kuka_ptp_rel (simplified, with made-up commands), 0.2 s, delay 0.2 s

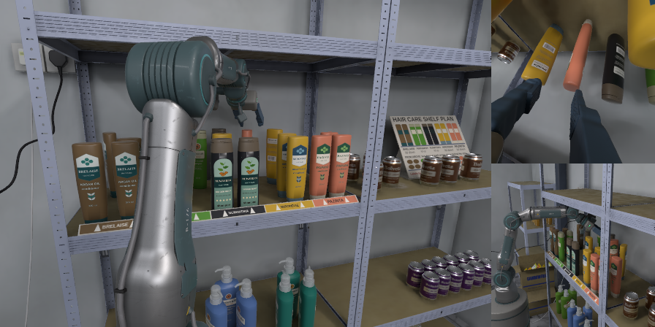R joints 26 9 79 1 37 -2, 643 -302 1266, 73 -35 -58, 43 90 -1, 53. Torso joints 43. Base. Camera -298 -29 1333, 93 -28 -22, -29 -96 1

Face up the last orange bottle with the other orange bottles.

PTP_REL {A1 0.08, A2 0.14, A3 -0.11, A4 0.65, A5 0.10, A6 -0.90}
